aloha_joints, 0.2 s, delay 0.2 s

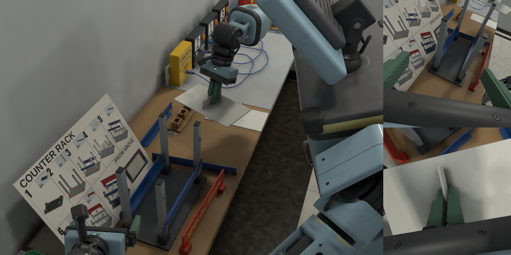R joints 114 77 -93 134 -88 73 2, 376 -276 223, 18 25 -95, 82 -57 0, 4. L joints 63 32 -6 76 -80 101 -64, 551 266 264, 5 -91 -40, -100 -5 -1, 110. Torso joints 466. Base. Camera 294 826 986, 10 -78 -62, -99 -13 -1
[1.095, 0.562, -0.106, 1.324, -1.397, 1.763, -1.110, 1.00, 1.992, 1.343, -1.617, 2.336, -1.538, 1.273, 0.031, 0.03, 0.466, 0.000, 0.000, 0.000]

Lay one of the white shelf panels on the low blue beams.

[1.094, 0.562, -0.106, 1.323, -1.397, 1.763, -1.112, 1.00, 2.133, 1.139, -1.556, 2.295, -1.478, 1.390, 0.426, 0.00, 0.467, 0.000, 0.000, 0.000]
